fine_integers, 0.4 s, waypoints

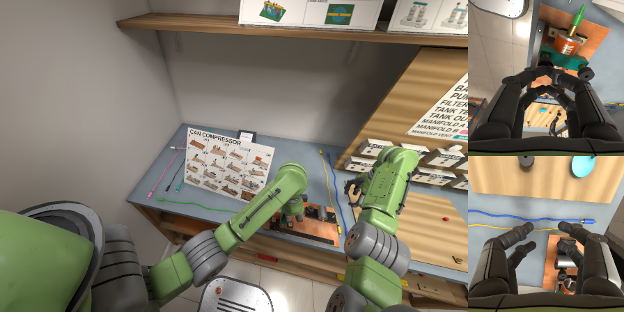R 552 -409 111, -1 1 -100, -99 -10 1, 38, tips 18 -27 146, 18 27 146, -18 27 146, -18 -26 146. L 406 -141 142, 7 -25 -97, 97 23 1, 0, tips 18 4 145, 18 -5 146, -18 -5 146, -18 5 146. Base. Camera 107 17 754, 65 15 -74, 23 -97 0
55216,-40918,11130,23316,-21035,-205,3768,1840,-2675,14613,1842,2694,14616,-1842,2679,14638,-1842,-2588,14614,40621,-14065,14213,18134,22901,-2299,0,1842,423,14537,1842,-506,14580,-1842,-504,14567,-1842,501,14567,0,0,0

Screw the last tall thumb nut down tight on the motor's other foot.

57730,-49156,9153,26746,-16492,-93,3730,1793,-2647,14589,1842,2667,14609,-1842,2630,14643,-1842,-2619,14621,40553,-14010,13018,18159,22955,-2408,0,1844,-1266,13697,1842,2184,13143,-1842,1871,13172,-1842,-1873,13172,-2,-4,-1
